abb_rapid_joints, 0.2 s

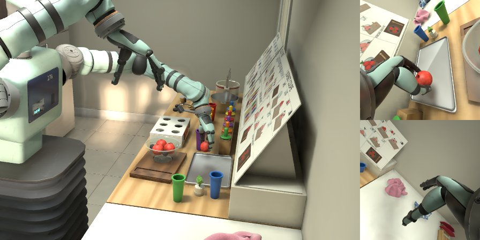R joints 112 85 -67 99 -120 107 -173, 481 -290 463, 0 0 -100, 100 0 0, 81, tips 13 -10 103, 18 89 104, 3 90 105. L joints 66 64 -71 77 122 -49 -24, 577 274 70, 1 0 -100, -62 78 0, 22, tips 13 -15 105, 13 -63 105, 5 -37 57. Torso joints 284. Base. Camera 717 -1072 697, -17 92 -36, 98 19 3
T_ROB_R: MoveAbsJ [112.3,85.1,-66.9,99.4,-120.1,107.3,-172.6], vmax, fine, tool0;
T_ROB_R: g_MoveTo 80.6;
T_ROB_R: Set_thumb [12.6,-10.4,103.3];
T_ROB_R: Set_index [17.8,89.0,104.3];
T_ROB_R: Set_middle [3.4,89.6,105.3];
T_ROB_L: MoveAbsJ [65.8,64.1,-70.9,76.9,121.9,-49.5,-24.2], vmax, fine, tool0;
T_ROB_L: g_MoveTo 22.0;
T_ROB_L: Set_thumb [12.6,-15.1,104.6];
T_ROB_L: Set_index [13.0,-62.6,105.2];
T_ROB_L: Set_middle [5.1,-36.9,56.6];
Set_torso [284.1];
Set_base [0.0,0.0,0.0];

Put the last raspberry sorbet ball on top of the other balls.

T_ROB_L: MoveAbsJ [66.9,71.7,-71.5,90.2,121.1,-49.7,-19.6], vmax, fine, tool0;
T_ROB_L: g_MoveTo 7.2;
T_ROB_L: Set_thumb [13.9,-25.9,102.3];
T_ROB_L: Set_index [14.0,-51.8,103.3];
T_ROB_L: Set_middle [5.1,-36.9,54.9];
Set_base [0.0,-0.1,0.0];
